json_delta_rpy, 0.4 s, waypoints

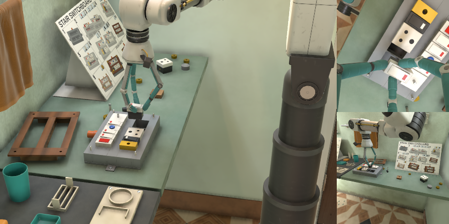R 437 -125 102, 2 0 -100, 100 5 2, 20, tips 0 -15 198, 15 8 199, -15 8 199. Base. Camera 88 1057 779, 19 -85 -49, -98 -21 -1

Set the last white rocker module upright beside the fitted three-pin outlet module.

{"arm": {"position": {"x": -8.0, "y": 16.8, "z": -8.3}, "rotation": {"roll": 0.2, "pitch": -0.5, "yaw": -2.2}, "grip": 0.03, "thumb": {"thumb_x": 0.0, "thumb_y": 13.3, "thumb_z": -4.3}, "index": {"index_x": -19.6, "index_y": -10.8, "index_z": -7.7}, "middle": {"middle_x": 19.7, "middle_y": -11.0, "middle_z": -7.6}}}
